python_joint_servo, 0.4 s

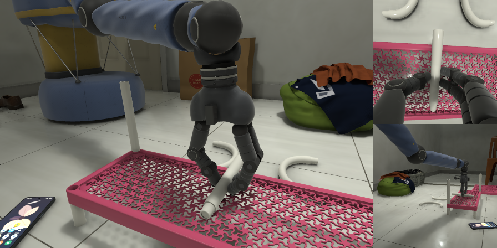R joints 45 11 18 41 26 -83 -46, 968 -553 104, 7 2 -100, 100 -1 7, 16, tips 0 -19 176, 15 20 177, -15 20 177. Torso joints 198. Camera 1091 -924 340, -45 83 -31, 88 47 -3
arm.servo_j([0.789, 0.187, 0.319, 0.719, 0.450, -1.443, -0.801])
arm.gripper.move(0.016)
arm.move_thumb(0.000, -0.019, 0.176)
arm.move_index(0.015, 0.020, 0.177)
arm.move_middle(-0.015, 0.020, 0.177)
torso.move(0.198)

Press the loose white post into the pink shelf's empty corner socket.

arm.servo_j([0.719, 0.154, 0.405, 0.909, 0.510, -1.442, -0.771])
arm.gripper.move(0.001)
arm.move_thumb(0.000, 0.005, 0.165)
arm.move_index(0.015, 0.001, 0.170)
arm.move_middle(-0.015, 0.001, 0.170)
